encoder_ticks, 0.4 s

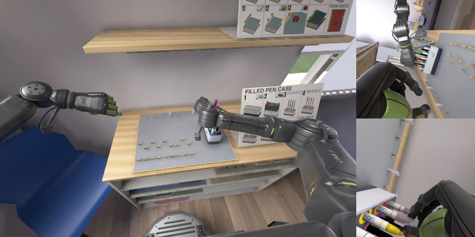R joints 67 43 -82 111 9 -83 13, 568 -231 146, 46 -73 -51, 81 58 -9, 0, tips 18 29 125, 21 47 121, 4 36 105, -9 34 64, -20 35 59. L joints 70 60 -64 90 133 -63 -104, 514 196 224, 46 -43 -78, 38 89 -26, 5, tips 22 -31 124, 21 -64 125, 5 -37 69, -9 -34 64, -20 -36 59. Torso joints 395. Base. Camera 101 -9 585, 69 -9 -72, -13 -99 0
2811,2533,1119,3311,2155,1105,2192,0,18,29,125,21,47,121,4,36,105,-9,34,64,-20,35,59,2843,2727,1315,3072,3562,1336,866,5,22,-31,124,21,-64,125,5,-37,69,-9,-34,64,-20,-36,59,395,0,0,2048

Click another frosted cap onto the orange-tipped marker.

2822,2537,1107,3319,2163,1100,2199,0,21,40,124,21,42,119,5,39,110,-9,35,64,-19,34,60,2842,2729,1316,3074,3564,1336,865,4,22,-31,124,22,-64,126,5,-37,69,-9,-33,65,-19,-35,59,395,0,0,2048
